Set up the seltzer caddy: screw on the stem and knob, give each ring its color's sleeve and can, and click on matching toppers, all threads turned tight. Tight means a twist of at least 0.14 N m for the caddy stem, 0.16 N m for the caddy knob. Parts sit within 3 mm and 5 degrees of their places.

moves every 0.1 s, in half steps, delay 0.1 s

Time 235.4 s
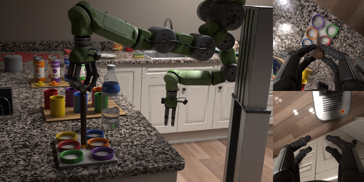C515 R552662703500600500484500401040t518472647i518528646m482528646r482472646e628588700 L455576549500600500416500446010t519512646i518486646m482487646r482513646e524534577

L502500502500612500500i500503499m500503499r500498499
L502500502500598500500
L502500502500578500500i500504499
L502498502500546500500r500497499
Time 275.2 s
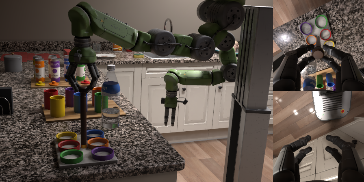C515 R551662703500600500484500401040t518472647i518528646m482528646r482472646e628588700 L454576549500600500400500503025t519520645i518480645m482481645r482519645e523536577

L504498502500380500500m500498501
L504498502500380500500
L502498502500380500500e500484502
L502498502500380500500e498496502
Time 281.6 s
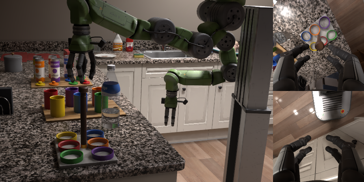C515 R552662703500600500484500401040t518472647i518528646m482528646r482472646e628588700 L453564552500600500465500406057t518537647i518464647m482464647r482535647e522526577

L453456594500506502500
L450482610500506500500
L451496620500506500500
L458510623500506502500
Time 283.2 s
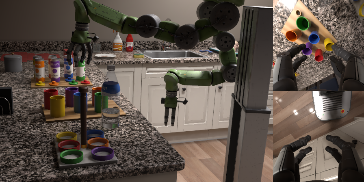C515 R551662704500600500484500401040t518472647i518528646m482528646r482472646e628589700 L438574654489599505452499412069t518543646i518458647m482458647r482543646e516529627

Re498496500 L548550607507502511500e542566544
L555560598507502511500e549570535
L558570586505500511500e554574529
Re500500500 L558584570505498509500e550578521
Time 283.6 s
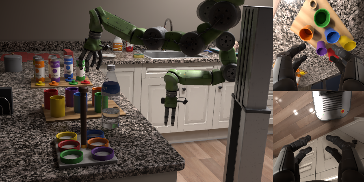C515 R551662704500600500484500401040t518472647i518528646m482528646r482472646e628588700 L447584673483598509451499413069t518543646i518458647m482458647r482543646e524539633

L547586553505496507500e547570512
L531578529e534552503
L517562512502498502500
L506532503
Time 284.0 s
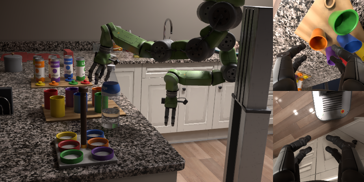C515 R552662704500600500484500401040t518472647i518528646m482528646r482472646e628589700 L455601683479597511453499412069t518543646i518458647m482458647r482543646e533553637

hold
hold
hold
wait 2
L500498496
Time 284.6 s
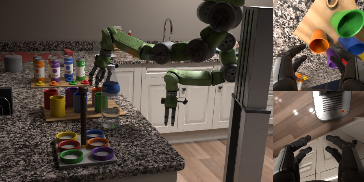C515 R552662704500600500484500401040t518472647i518528646m482528646r482472646e628589700 L455604683478597511453500412069t518543646i518458647m482458647r482543646e534556636

L501500494
hold
hold
hold
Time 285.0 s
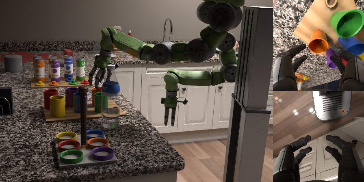C515 R551662704500600500484500401040t518472647i518528646m482528646r482472646e628589700 L455604683478597511453500412069t518543646i518458647m482458647r482543646e534556636

L502520498
L502544498502502500500
L502552496
L502542498
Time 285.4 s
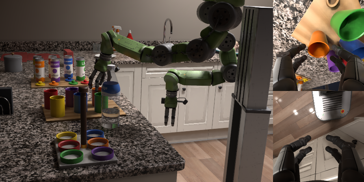C515 R552662704500600500484500401040t518472647i518528646m482528646r482472646e628589700 L455610683478597512452500412069t518543646i518458647m482458647r482543646e534558636

L502524498
hold
hold
hold
Lt500497500i500502500m500503500r500497500
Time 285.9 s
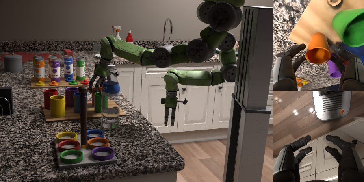C515 R551662704500600500484500401040t518472647i518528646m482528646r482472646e628589700 L455615683478597512452500412069t518543646i518458647m482458647r482543646e535560635

Lt500491500i500508500m500508500r500492500
Lt500488500i500512500m500512500r500488500
Lt500489500i500512500m500512500r500488500
Lt500498499i500504499m500505499r500496499
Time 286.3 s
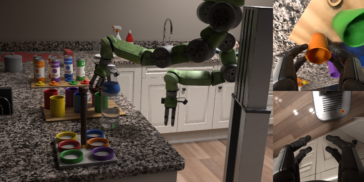C515 R551662704500600500484500401040t518472647i518528646m482528646r482472646e628589700 L455615683478597512452500412054t518535647i518465647m482464647r482535647e535560635

Lt500494498i500510497m500511497r500490498
Lt500489497i500517496m500518496r500484496
Li500515497m500517497
Lm500516497
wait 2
L502468498
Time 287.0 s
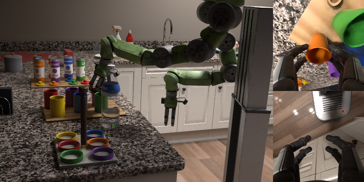C515 R551662704500600500484500401040t518472647i518528646m482528646r482472646e628589700 L455615683478597512452500412052t519534646i518466646m482466646r482534646e535560635

L502434498
L502398498
L504378498
L504364498500500502500
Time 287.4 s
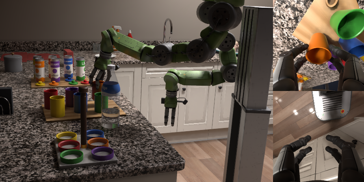C515 R551662704500600500484500401040t518472647i518528646m482528646r482472646e628589700 L455603683478597512452500412052t519534646i518466646m482466646r482534646e534556636

L506362497500500502500
L506362497502500502500
L507360495502500502500
L507360493502500502500e487422507
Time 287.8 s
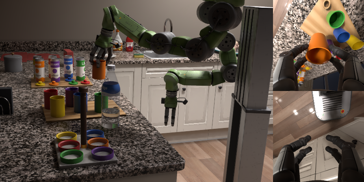C515 R552662704500600500484500401040t518472647i518528646m482528646r482472646e628589700 L456575683476596513452500412052t519534646i518466646m482466646r482534646e532543637

Re498496498 L505362488502500502500e486420505
L504364482502498504500
L498368474502496504500
L486382457502492504500
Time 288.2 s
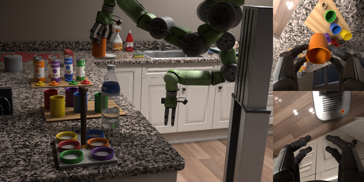C515 R551662704500600500484500401040t518472647i518528646m482528646r482472646e628588700 L456547681474595514453500412052t519534646i518466646m482466646r482534646e530526638

L470404437502488502500
L450432413502482502500
L435456398502480504500
L430478385502478504500
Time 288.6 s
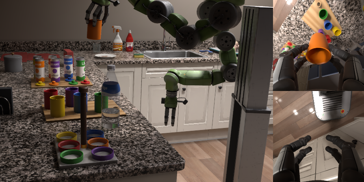C515 R552662704500600500484500401040t518472647i518528646m482528646r482472646e628588700 L448525666470595512462500407052t519534646i518466646m482466646r482534646e524508631

L435492379500476504500
L447502377500476504500e467504447
L457508375500476502500e473514443
L472516373500476502500
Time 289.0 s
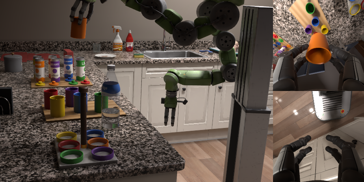C515 R551662704500600500484500401040t518472647i518528646m482528646r482472646e628588700 L434524641467594507478500402052t519534646i518466646m482466646r482534646e517508619

L484524370500478502500
L502534370500478500500
L518540373500478498500
L537548383498478498500
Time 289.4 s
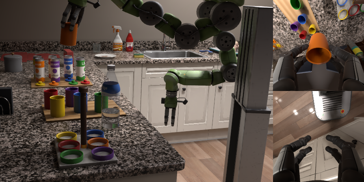C515 R551662704500600500484500401040t518472647i518528646m482528646r482472646e628588700 L431530614466594503494501400052t519534646i518466646m482466646r482534646e518515606

L554554391498480498500
L569558402498482496500
L576562413501482494500
L584570421501484494500e571552470
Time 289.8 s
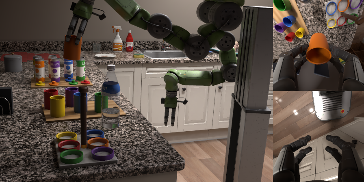C515 R551662703500600500484500401040t518472647i518528646m482528646r482472646e628588700 L441541593467594498507500400052t519534646i518466646m482466646r482534646e525525599

L585576430501484494500
L584584436501484494500
L578590439501484494500
Re498500498 L564598438501484494500e550574485
